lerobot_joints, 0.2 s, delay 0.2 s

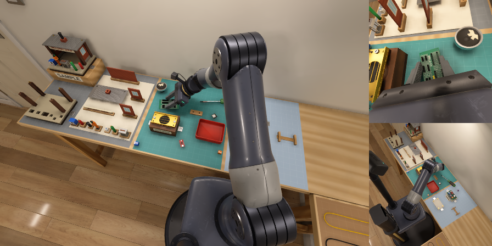R joints -25 61 76 61 52 57, 488 372 25, -16 68 -71, 97 24 1, 46. Torso joints 547. Base. Head 14 60. Camera 7 171 706, 49 12 -86, 24 -97 0
{"j1.pos": -25.3, "j2.pos": 61.5, "j3.pos": 75.6, "j4.pos": 61.1, "j5.pos": 51.5, "j6.pos": 57.1, "grip.pos": 42, "t1.pos": 546.6, "forward.pos": 0.0, "left.pos": 0.0, "turn_left.pos": 0.0, "pan.pos": 13.9, "tilt.pos": 59.7}

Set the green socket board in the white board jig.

{"j1.pos": -22.8, "j2.pos": 50.3, "j3.pos": 84.6, "j4.pos": 59.3, "j5.pos": 52.2, "j6.pos": 54.0, "grip.pos": 33, "t1.pos": 546.7, "forward.pos": -0.1, "left.pos": 0.1, "turn_left.pos": 0.0, "pan.pos": 13.8, "tilt.pos": 59.7}
